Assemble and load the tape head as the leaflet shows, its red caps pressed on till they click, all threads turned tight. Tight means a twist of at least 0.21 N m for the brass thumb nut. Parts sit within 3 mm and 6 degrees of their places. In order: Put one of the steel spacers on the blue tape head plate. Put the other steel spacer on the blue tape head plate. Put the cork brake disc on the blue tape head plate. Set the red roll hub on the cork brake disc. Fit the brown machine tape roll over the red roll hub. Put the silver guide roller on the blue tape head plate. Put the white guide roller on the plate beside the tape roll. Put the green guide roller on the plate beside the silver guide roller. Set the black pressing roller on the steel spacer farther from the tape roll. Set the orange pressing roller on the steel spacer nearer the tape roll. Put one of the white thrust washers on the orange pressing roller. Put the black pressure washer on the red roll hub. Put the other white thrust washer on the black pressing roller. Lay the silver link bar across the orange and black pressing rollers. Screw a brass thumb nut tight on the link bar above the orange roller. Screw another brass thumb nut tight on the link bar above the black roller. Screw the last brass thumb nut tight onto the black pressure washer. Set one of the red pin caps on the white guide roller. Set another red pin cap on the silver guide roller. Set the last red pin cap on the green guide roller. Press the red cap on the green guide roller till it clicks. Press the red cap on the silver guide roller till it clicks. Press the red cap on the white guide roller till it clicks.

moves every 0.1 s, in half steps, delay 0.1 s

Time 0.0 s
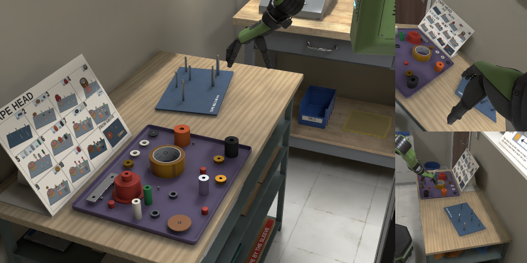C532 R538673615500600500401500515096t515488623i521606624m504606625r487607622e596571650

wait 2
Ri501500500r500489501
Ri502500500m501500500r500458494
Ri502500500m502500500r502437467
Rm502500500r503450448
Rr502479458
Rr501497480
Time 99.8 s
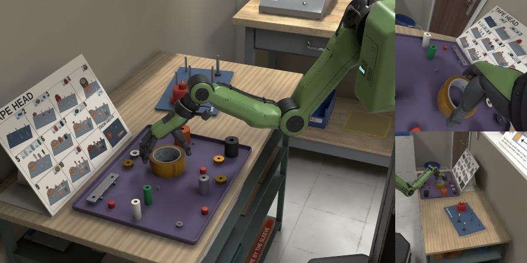C532 R476718560500600500403500477096t515486622i521607624m504608625r488608621e565698579

Rt500503501i500494502m500494501r500495501
Rt500501500m500495500r500494500
Rt500499499i500502499m500495500
Rt500505501i500495501m500499500r500494500
Rt500517504i500488503m500496501
Rt500529505i500482504m500492501
Rt500532504i499482503m500490501r500495501
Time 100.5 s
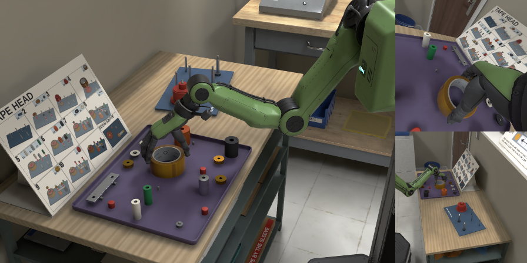C532 R476718560500600500403500477096t515489623i521602625m504603625r488600621e565698578

Ri499482503
Rt501535504i499478501m500487500
hold
hold
hold
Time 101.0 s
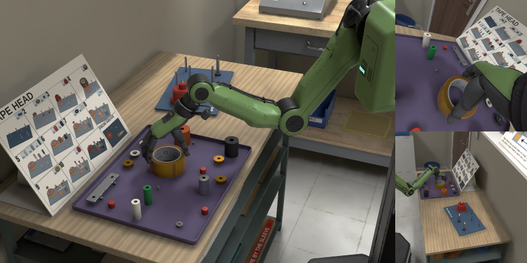C532 R476718560500600500403500477096t515488623i521599625m504601625r487598622e565698578

R500492500i499481502
R502478499
R500458500
R500442506500502500500
R501430530500510500500
R502430555500518500500
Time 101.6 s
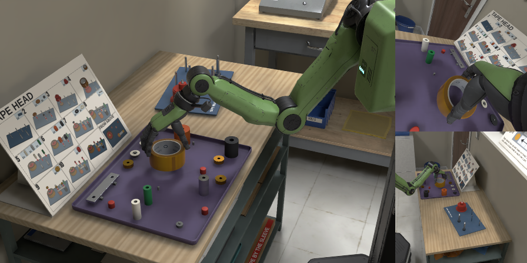C532 R476709562500600500402500478096t516488623i521600625m503601625r487598622e561695580

R505438578500528500500t499536504
R506452592500534500500
R506462597500536500500
R505472595500536500500
R505480595500538500500
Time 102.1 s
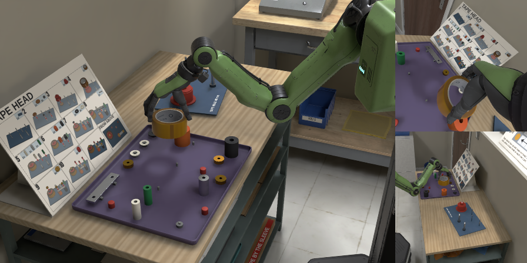C532 R478695586500600499401500510096t516488623i521600625m503601625r487598622e557693595

R507486594500538500500
R506490592502536499500t498535504m501489500r501497500
R506492592502536499500
R506496590502536499500
R506498590500536500500
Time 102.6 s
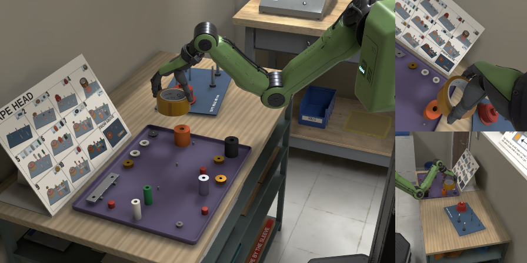C532 R479692611500600500410500543096t515488623i521600625m504602625r487598622e558690611

R506498590500536500500
R508498590500538500500
R508500590500536500500
R506500590502536499500
R506500592500536500500
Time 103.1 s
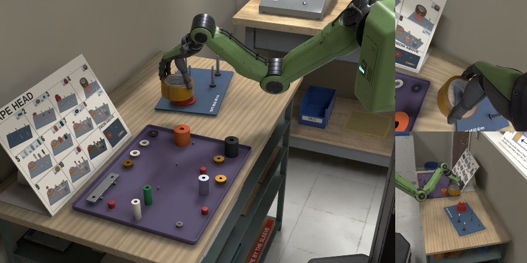C532 R481693635500600499430500571096t515488623i521600625m504602625r487599622e560685625

R507500594500536500500
R508502591502534499500t500535504m501488501r501495501
R507502583502530499500
R506508564501524502500
R506512543501516502500
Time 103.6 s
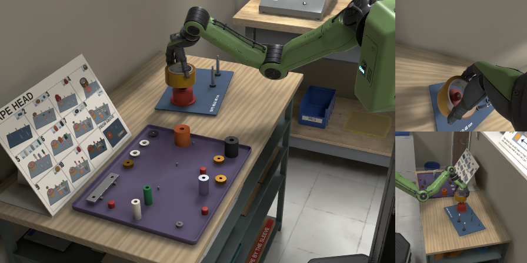C532 R482694657500600499454500589096t515488623i521600625m504602625r488598622e560679635

R506514519
R502512506r501496500
R503508501
R502504499
hold
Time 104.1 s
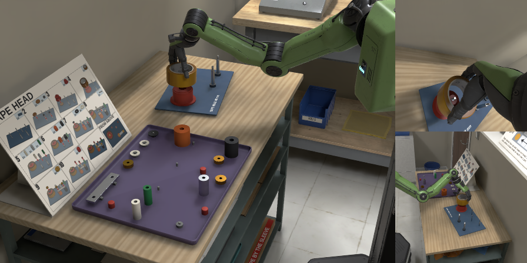C532 R483697660500600500457500590096t515488623i521600625m504602625r488598621e562679636

R500500500500500500500
hold
hold
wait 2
Rt501535504r500495501
hold
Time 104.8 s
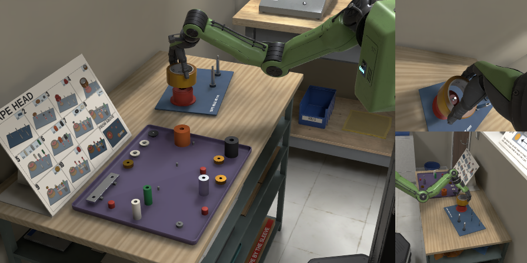C532 R483697660500600500457500590096t515488623i521600625m504602625r488598622e562679635

hold
R501502497499500498500
R501508497499498498500
R501516497500498496500
R502520499500496496500
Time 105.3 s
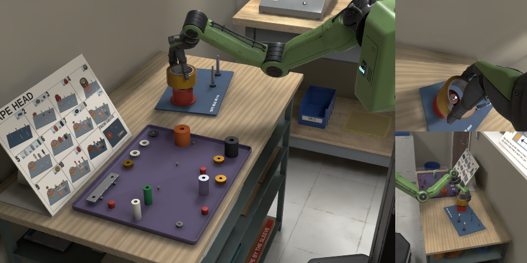C532 R483699659501600500456501590096t516488623i521600625m504602625r487598622e562680635

R502516499
R499510498499498498500
R499504498
hold
hold
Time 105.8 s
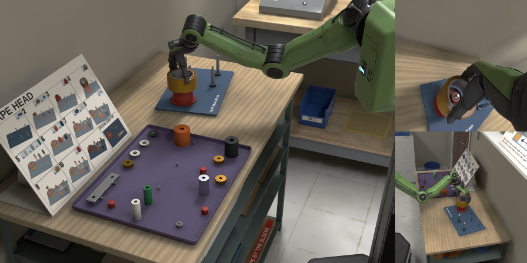C532 R483702659503600499454502589096t516488623i521600625m504601625r487598622e562680635

R500502500
R500506500m500488501r501496500
R502510499
R502510499
R502508499
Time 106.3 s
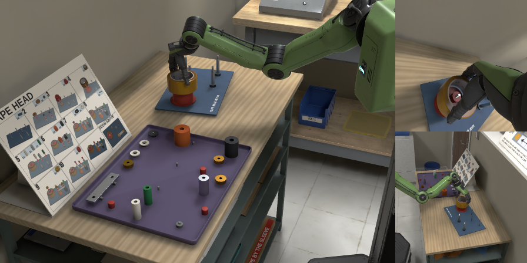C532 R483704659503600499454502589096t516488623i521600625m504601625r488598622e563681634

R500506500
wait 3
Rt499534504
hold
R502496499
hold
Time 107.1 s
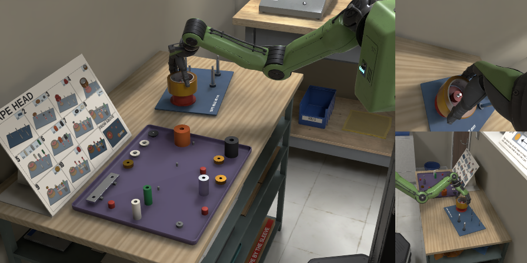C532 R483705659503600499454502589096t516488623i521600625m504601625r488598622e563681634

R502498499
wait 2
R500504500500498500500
R500512500
R501522497
R501528497500498500500
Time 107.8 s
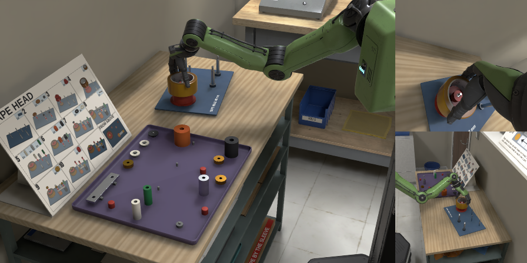C532 R483707660503600500454502589096t516488623i521600625m504601625r488598622e564683634

R500528500
R500522500500498500500
R502516499
R500508500
R500504500
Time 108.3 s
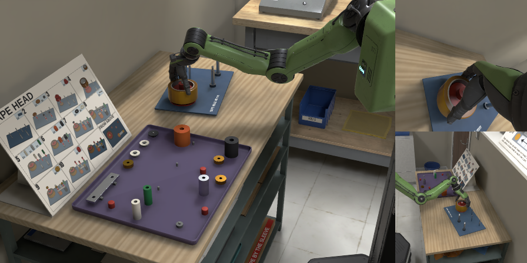C532 R483714659504600500452502588096t516488623i521600625m504601625r488598622e565684634

hold
hold
hold
R499500498t499517504i499491502m500494501r501498500
Rt501500500i500499500m500499500r500500501
Rt500499499i500501500m500501500r500502500
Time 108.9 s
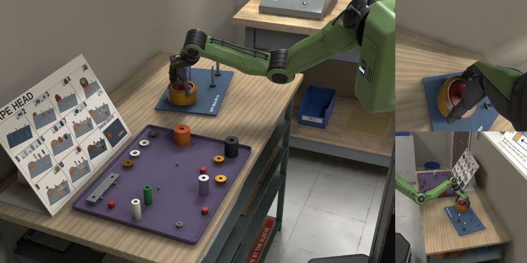C532 R483714659503600499452502588096t516487623i521600625m504602626r488599622e565685633

R500496500t500497498i500503500m500503500r500503500
R502488499t499496498i500501501m500504500r500504500
R502478499501502502500t499494496i500508497m500507497r500510498
R500466500501504502500t500498498i500508496m500506497r500510497
R500458500501504502500t500501500
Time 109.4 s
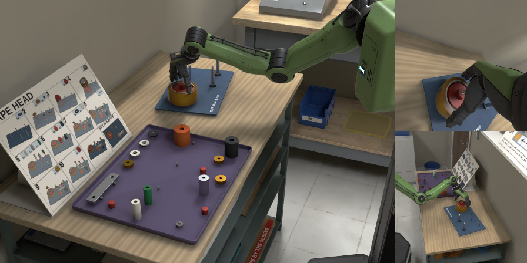C532 R483710659502600500454501589096t515481619i521606624m504609623r488609620e565683634

R502458499501504504500t497503502i500505498r500503499
R502464499501504504500t496502501i500504498
R500474500t499501500i500503498
R500482500500502500500t502499499
Rt503499500i500503498
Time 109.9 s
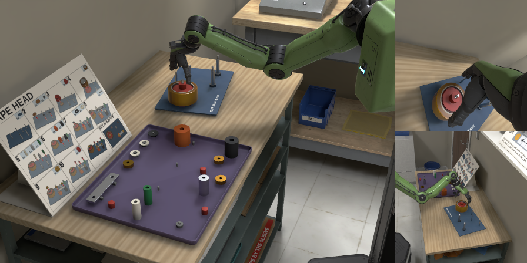C532 R483701659500600500456500590096t513484620i521607624m504610623r488612619e563681635

hold
hold
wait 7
Rt500501501i501503499m501500501r500491502
Rt500502502i502501500m501498502r500459498
Rt500504502i503500500m502497502r501434472
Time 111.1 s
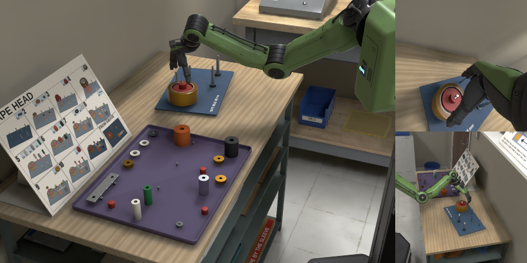C532 R483701659500600500456500590096t515484621i522608624m505610624r488596621e563681635

Ri502498501m502496502r502444452
Rt500503501r502473456
hold
Rr501499493
Rr500500495
